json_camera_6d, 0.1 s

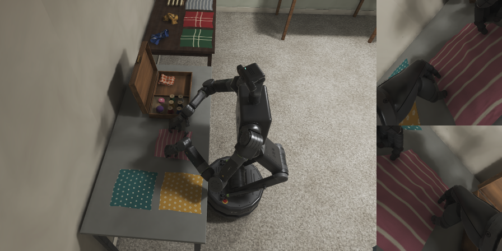R -96 43 1907, 3 63 78, -99 10 -4, 23, tips 15 20 124, 15 74 126, 6 43 74, -10 40 66, -21 39 59. L -113 200 1783, 3 62 78, 96 20 -19, 23, tips 15 -20 125, 15 -73 126, 7 -43 74, -10 -40 66, -21 -39 59. Base. Camera 2336, -2 -62 -78
{"right": {"position": [-0.096, 0.043, 1.907], "rotation": [0.101, 0.773, -0.626, -0.995, 0.095, -0.044], "gripper": 0.023, "thumb": [0.015, 0.020, 0.124], "index": [0.015, 0.074, 0.126], "middle": [0.006, 0.043, 0.074], "ring": [-0.010, 0.040, 0.066], "little": [-0.021, 0.039, 0.059]}, "left": {"position": [-0.113, 0.200, 1.783], "rotation": [0.278, -0.758, 0.590, 0.960, 0.201, -0.195], "gripper": 0.023, "thumb": [0.015, -0.020, 0.125], "index": [0.015, -0.073, 0.126], "middle": [0.007, -0.043, 0.074], "ring": [-0.010, -0.040, 0.066], "little": [-0.021, -0.039, 0.059]}, "base": [0.000, 0.000, 0.000]}

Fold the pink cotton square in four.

{"right": {"position": [-0.096, 0.046, 1.910], "rotation": [0.101, 0.773, -0.626, -0.995, 0.095, -0.043], "gripper": 0.023, "thumb": [0.015, 0.020, 0.124], "index": [0.015, 0.074, 0.126], "middle": [0.006, 0.043, 0.074], "ring": [-0.010, 0.040, 0.066], "little": [-0.021, 0.039, 0.059]}, "left": {"position": [-0.113, 0.202, 1.785], "rotation": [0.278, -0.757, 0.591, 0.960, 0.201, -0.195], "gripper": 0.023, "thumb": [0.015, -0.019, 0.125], "index": [0.015, -0.074, 0.126], "middle": [0.007, -0.043, 0.074], "ring": [-0.010, -0.040, 0.067], "little": [-0.021, -0.039, 0.059]}, "base": [0.000, 0.000, 0.000]}
